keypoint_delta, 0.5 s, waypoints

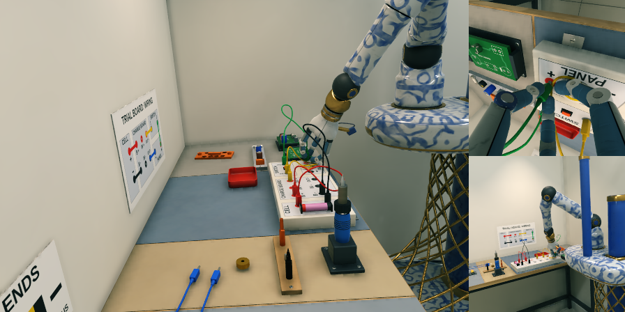R 209 367 1088, -34 86 37, -45 20 -87, 15, tips 0 -12 150, 17 10 146, -10 8 149. Base. Camera 1234, -3 31 95, 100 8 0

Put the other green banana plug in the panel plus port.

R489496510512516468526509492t500507497i500500500m506491496 B500500500
